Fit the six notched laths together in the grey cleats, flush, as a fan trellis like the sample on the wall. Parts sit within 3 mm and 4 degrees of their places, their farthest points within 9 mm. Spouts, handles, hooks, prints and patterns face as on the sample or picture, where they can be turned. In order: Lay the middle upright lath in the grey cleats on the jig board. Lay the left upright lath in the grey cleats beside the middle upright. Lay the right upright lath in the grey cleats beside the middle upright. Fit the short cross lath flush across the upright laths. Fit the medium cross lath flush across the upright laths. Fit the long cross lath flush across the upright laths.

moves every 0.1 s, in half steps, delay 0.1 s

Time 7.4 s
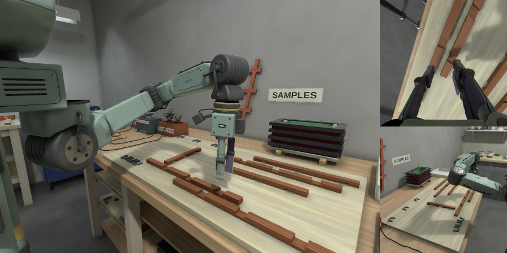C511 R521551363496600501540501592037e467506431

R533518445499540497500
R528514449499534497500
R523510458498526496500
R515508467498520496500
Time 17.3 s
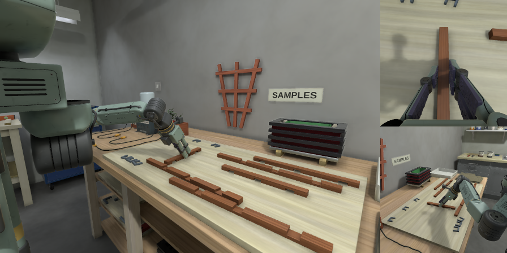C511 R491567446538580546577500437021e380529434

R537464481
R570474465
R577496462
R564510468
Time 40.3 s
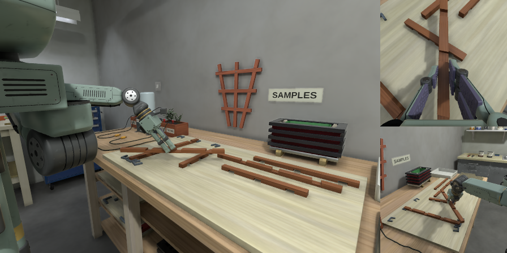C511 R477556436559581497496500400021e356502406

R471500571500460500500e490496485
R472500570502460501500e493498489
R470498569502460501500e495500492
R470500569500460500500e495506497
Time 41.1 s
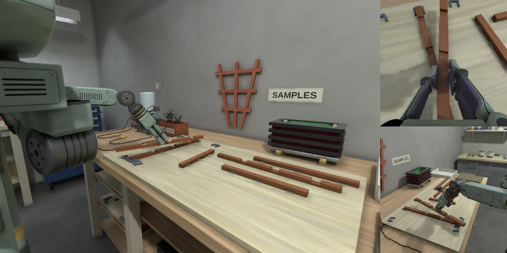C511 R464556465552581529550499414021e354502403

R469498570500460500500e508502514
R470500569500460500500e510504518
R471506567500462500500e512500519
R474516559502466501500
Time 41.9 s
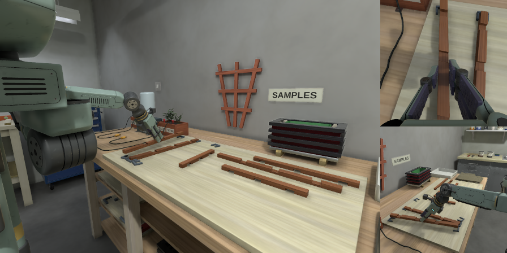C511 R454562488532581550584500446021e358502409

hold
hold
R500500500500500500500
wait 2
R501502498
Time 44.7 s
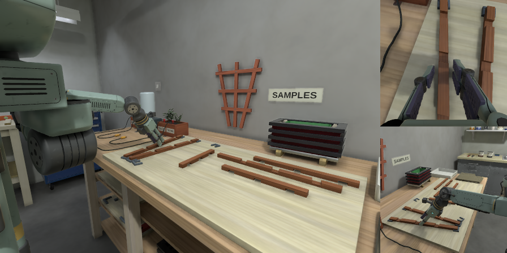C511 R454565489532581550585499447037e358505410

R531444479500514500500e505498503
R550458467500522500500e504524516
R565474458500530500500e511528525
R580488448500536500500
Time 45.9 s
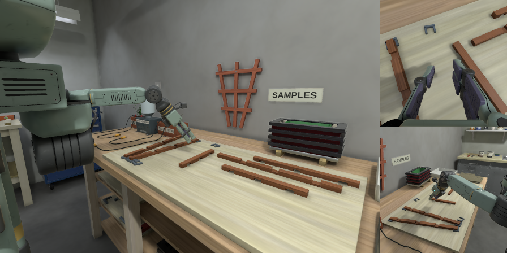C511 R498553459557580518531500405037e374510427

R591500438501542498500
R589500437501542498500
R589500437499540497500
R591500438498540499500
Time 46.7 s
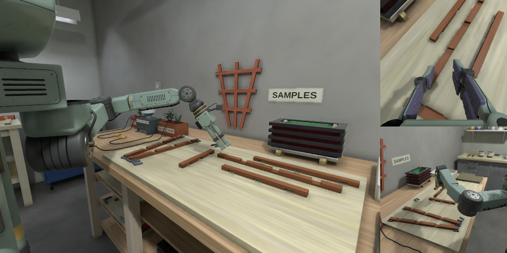C511 R536554433559579483472500404037e408518443

R591500438498540499500
R590502440501540498500
R588504439501540498500
R574508447501534498500
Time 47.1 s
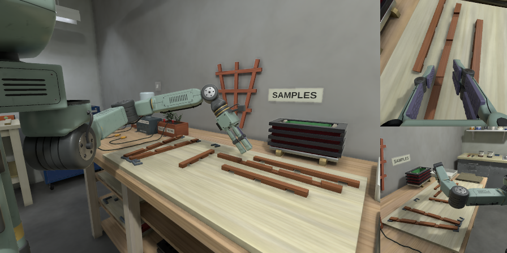C511 R554554420551579466445500416037e431522445

R562512456498528499500
R544512470498520499500
R527510482501512498500
R512506491501506498500
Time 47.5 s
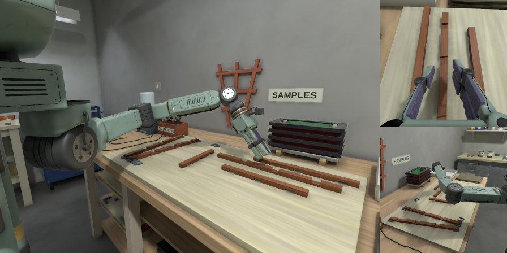C511 R566556412544578456431499428037e449525443

hold
hold
hold
hold
R500518500
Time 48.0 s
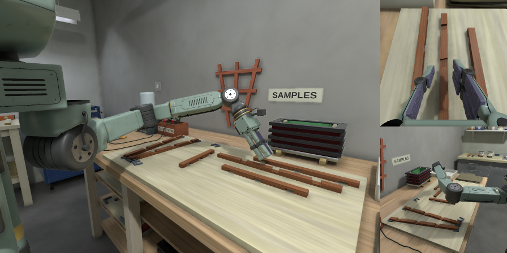C511 R567557411544578456430500429037e451526442

R499536502
R499546502
R500542500
R501530498
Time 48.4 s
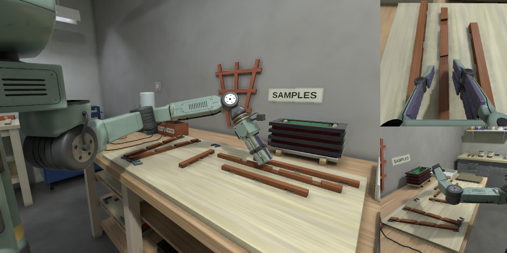C511 R567562412544578456430500429037e450529442

R500518500
hold
hold
hold
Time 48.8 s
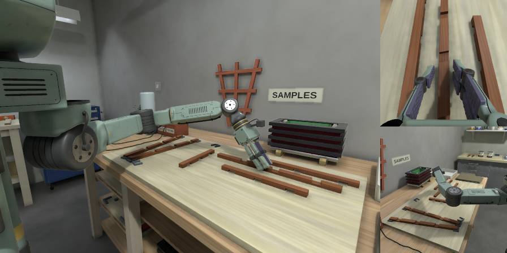C511 R567567412544578456430500429037e450531443

R500500500500500500463
hold
hold
hold
hold
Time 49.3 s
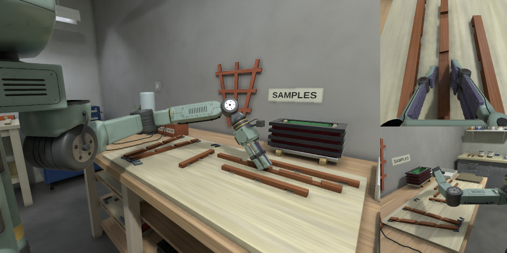C511 R567567412544578456430500429024e450531443

hold
hold
hold
hold
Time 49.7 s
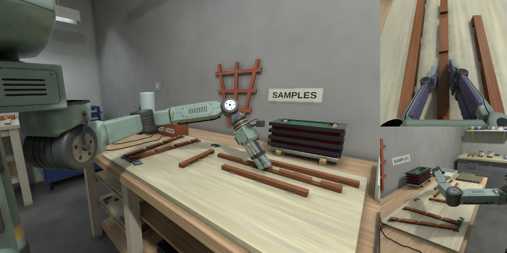C511 R567567412544578456430500429021e450531443

hold
R500482500
R497464501
R487454506500494500500
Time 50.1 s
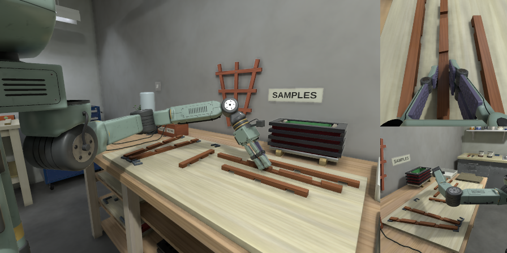C511 R567566412544578456430500429021e450531443

R473458514500486500500
R456468527500478500500
R442480535500472500500
R428488543500466500500
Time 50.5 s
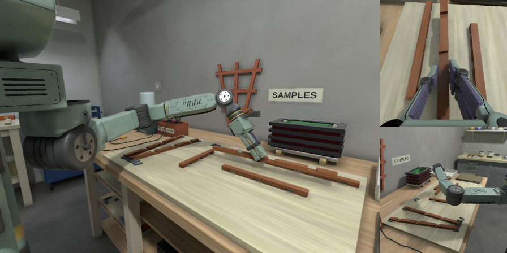C511 R562558414548578460436500423021e443526444

R420496543499464502500
R418500546499462502500
R419500545500462500500
R417500545500460500500
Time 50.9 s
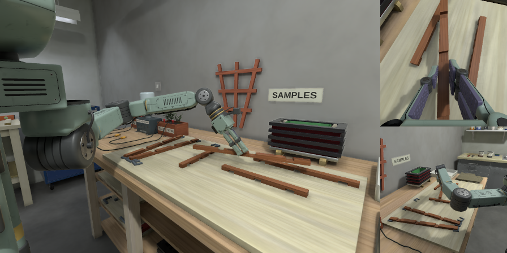C511 R546556423556578474458500409021e423522445

R417500545500462500500
R418500546499462502500
R418500546499460502500
R419498545500462500500
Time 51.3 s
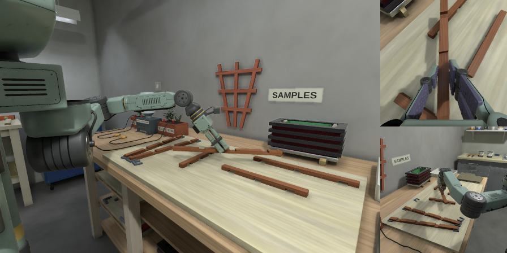C511 R529556433562578491485500401021e401517442

R418500546500460500500
R418500546500462500500
R418500546499462502500
R417500545499462502500
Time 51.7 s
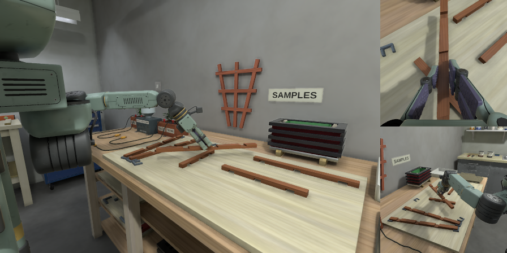C511 R512556442562578508513500401021e384512434

R415500547500460500500
R422508544500462500500
R429516541500466500500
R441524532499472502500
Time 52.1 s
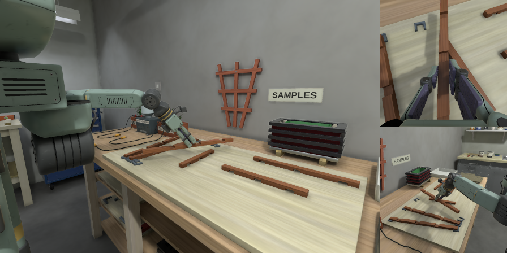C511 R495557452558578525540500408021e371509424

R456528523499478502500
R477526512500488500500
R489520507
hold
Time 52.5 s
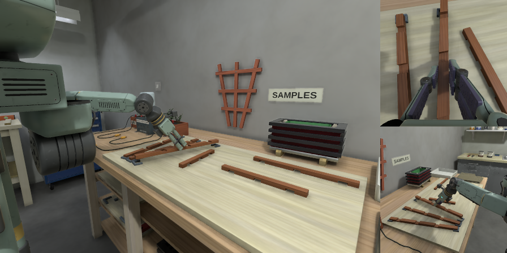C511 R486562457553578533554499416021e365509419

hold
hold
R500504500
R500506500499500502500
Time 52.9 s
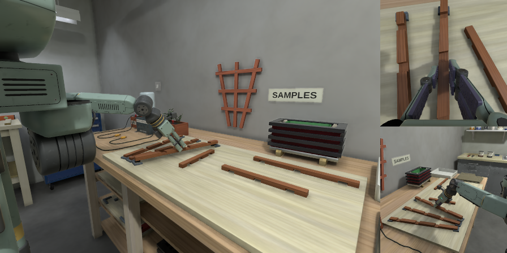C511 R486563457553578533554499416021e365510419

R501508498
R500510500
R500512500
R500512500
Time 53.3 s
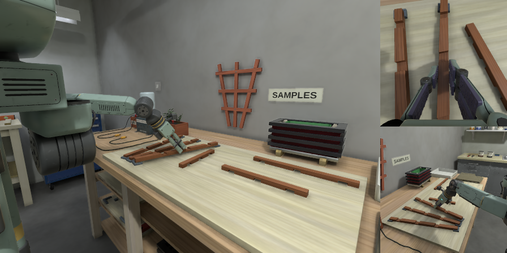C511 R486565457552579533554500416021e365510420

R501512498
R500510500
hold
R500500500
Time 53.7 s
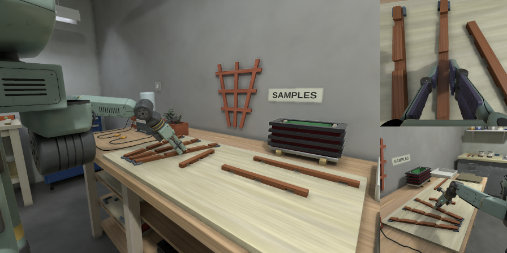C511 R486567457552578533554500416021e365512420

hold
hold
R500500500500500500516
hold
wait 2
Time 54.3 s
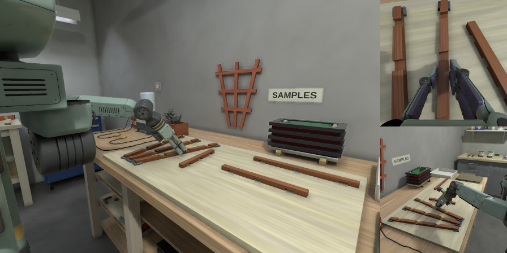C511 R486567457553578534554500416027e365512420

hold
hold
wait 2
R500478500
R503458499499498502500e508468495
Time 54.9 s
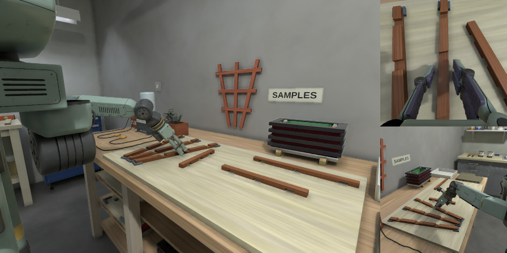C511 R486567457552578533554500416037e365512420

R519454493497494505500e530452509
R543464484495486509500e559450531
R572474473490478513500e598464562
R589484465488470516500e630482579
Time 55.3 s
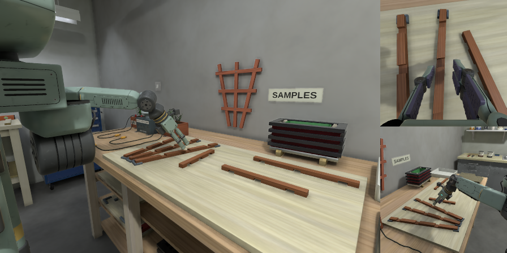C511 R490559456548581534558500419037e371504422

R594492461485470517500e644492575
R584498465486472515500e637500559
R559502475489478510500e600512539
R538502483494486506500e563514524
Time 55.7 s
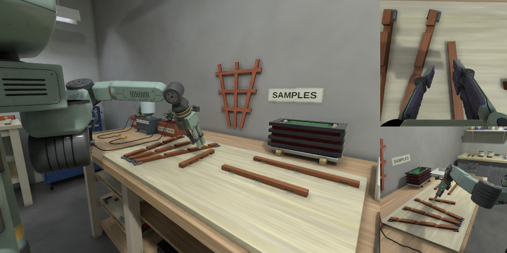C511 R507557448532589534573500432037e398501436

R517502491
R505498499
hold
R500500500
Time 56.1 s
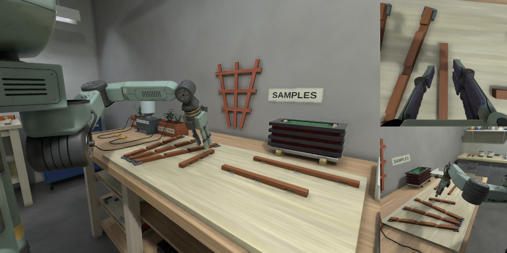C511 R512557446527590533578500437037e406503439

R500504500
R500518500
R500534500
R500544500
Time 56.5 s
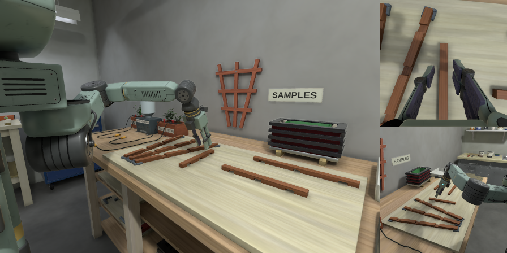C511 R512558446527590534577500437037e406504439

R500542500
R500530500
R500518500
R500508500
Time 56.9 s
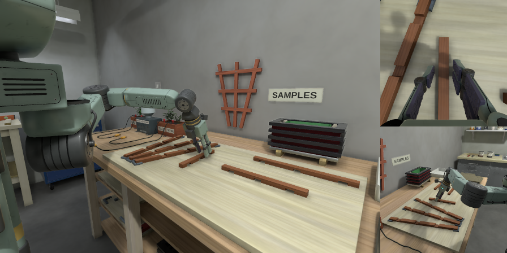C511 R512566446527590534577500437037e407507441

hold
hold
hold
R500500500500500500463
hold
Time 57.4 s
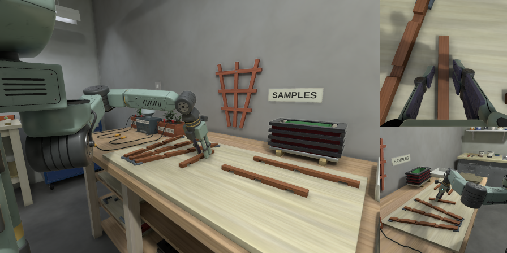C511 R512567446527590533577500437037e407508441

hold
hold
hold
hold
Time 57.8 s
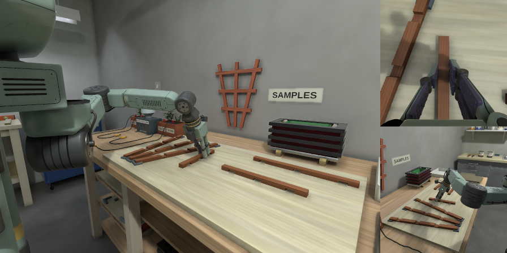C511 R512567446527590533577500437021e407508441

hold
hold
hold
hold
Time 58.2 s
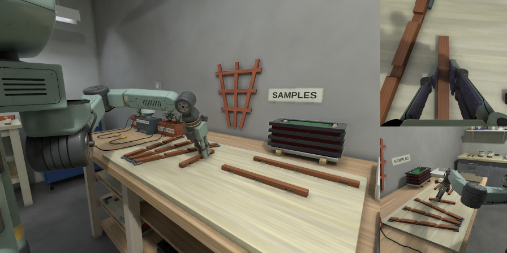C511 R512567446527590533577500437021e407508441

R500482500
R498464499500498500500
R490456501500494500500
R481460505500488500500
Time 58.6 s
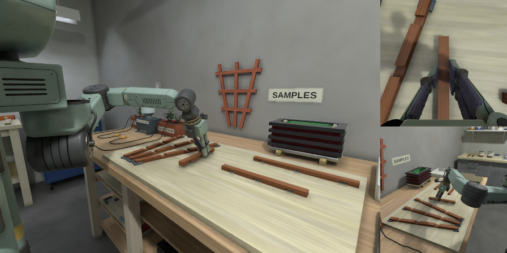C511 R512564446527590534578500437021e406506440

R468468511500478500500
R459480513500472500500
R450490514499466502500
R444496515499462502500e478502494
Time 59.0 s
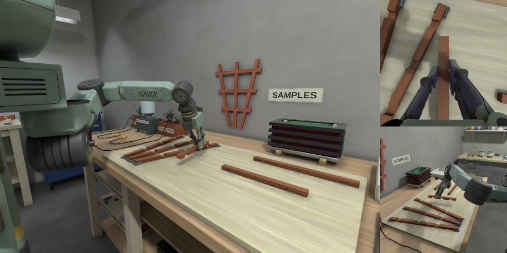C511 R507557448523590537585500448021e403502438

R442500519500460500500e477522500
R442502519500460500500e475518499
R443500517500460500500e476498493
R444500515501462503500
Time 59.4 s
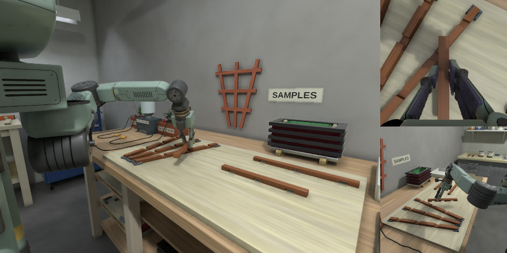C511 R495557451512590541596499473021e398504437

R441500516501462503500
R441500516499462502500
R443500517500460500500
R443500517500460500500
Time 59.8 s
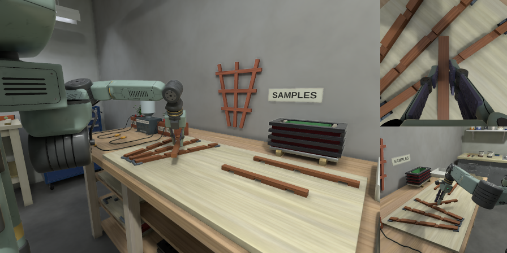C511 R483557455500590543600500500021e393501434

R443500517500460500500
R441500516500462500500
R441500516500462500500
R441500516499460502500
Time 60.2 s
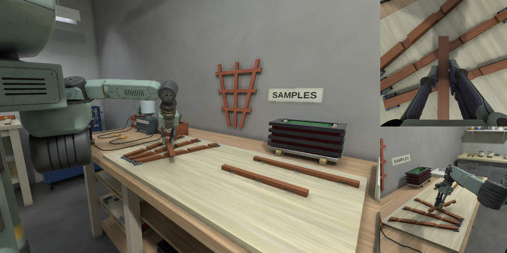C511 R471557458488590542596500528021e388499432

R444500515499462502500
R444500515500462500500
R447504515502464501500
R450510514502466501500
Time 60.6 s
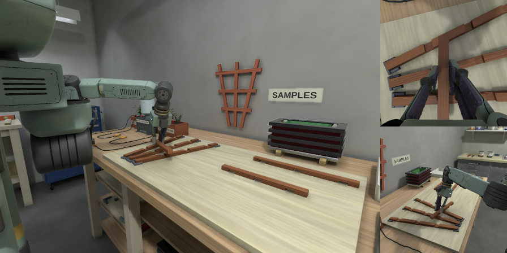C511 R459557461477590536585500553021e383498429

R461520511500472500500
R472522508500478500500
R482520506
R492514502500496500500
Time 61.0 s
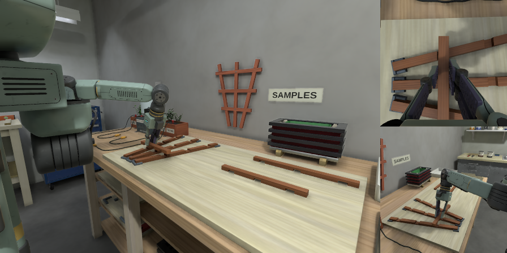C511 R451560464470590531572500569021e381499427

hold
hold
hold
R501504503499500502500
R501508503499498502500
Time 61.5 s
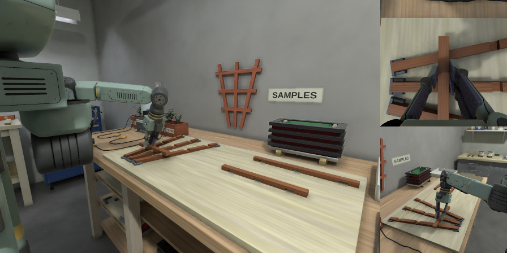C511 R450562464469590531571500571021e380500427

R501512503
R500514500
R500516500
R500520500
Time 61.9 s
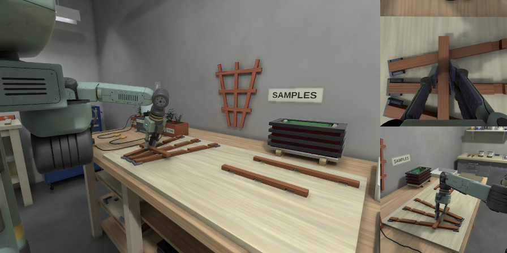C511 R450564465468590530570501571021e381500428

R500528500
R500532500
R500534500
R500536500
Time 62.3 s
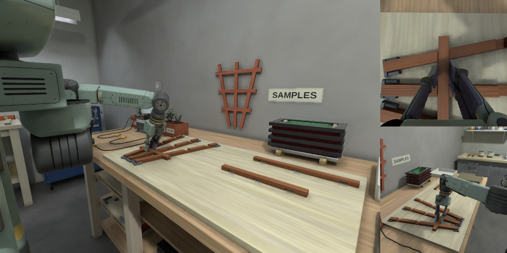C511 R450567465468590531570501572021e381502429

R500522500
R500506500
R500502500
hold
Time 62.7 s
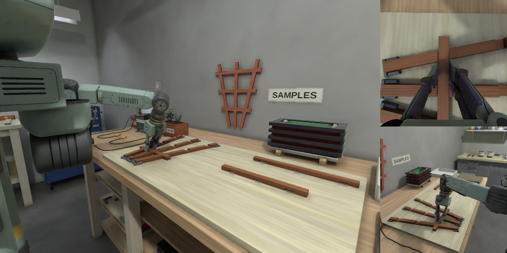C511 R450567465468589531570500572021e381501429

hold
R501502498498502499516
hold
hold
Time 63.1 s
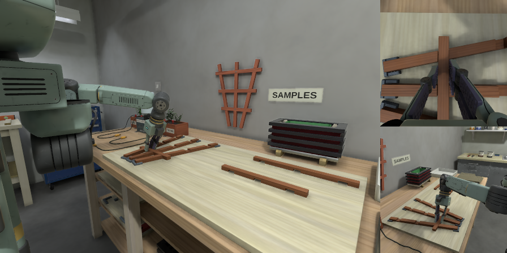C511 R450567465468589531570501571021e381501429

R500500500498500499500
hold
hold
hold
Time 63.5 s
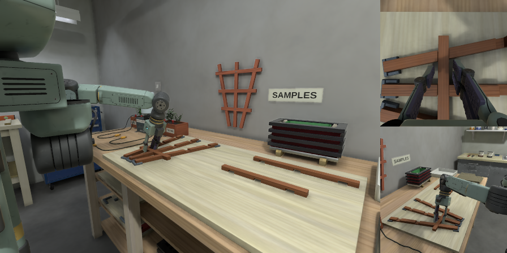C511 R450567464468590530570501571037e381502429

hold
R500480500e497500498
R500458500
R505444496500506500500
R514444492500514500500
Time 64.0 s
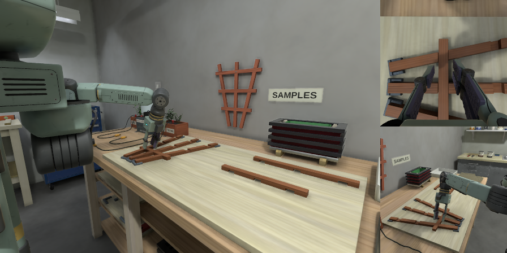C511 R450562464469590530570501571037e381501428

R525456485500522500500
R533472480500530500500
R538488476500536500500
R542496474500540500500
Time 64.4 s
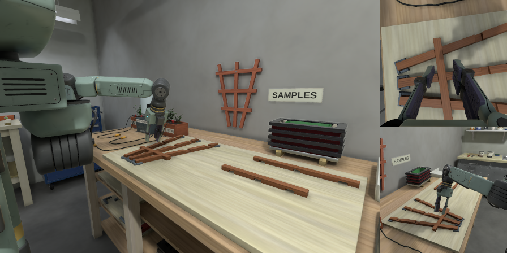C511 R455554461475590535582500557037e381497427

R544500473500540500500
R545502471500542500500
R546502470500542500500
R546500470500542500500
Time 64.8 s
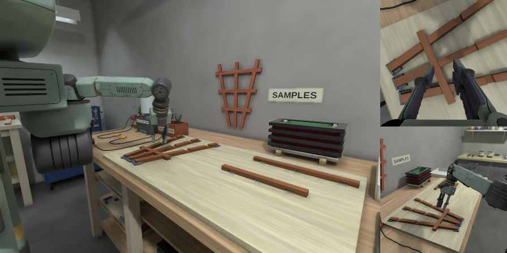C511 R464554455486590541595501531037e383498428

R544500473500540500500
R544500473498540499500
R545500471498542499500
R545500471500542500500
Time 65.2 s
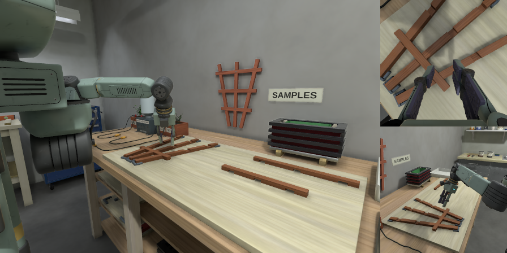C511 R474554449498590543600501503037e384499430

R545500471500542500500
R545500471500540500500
R546502470498542499500
R546502470498542499500
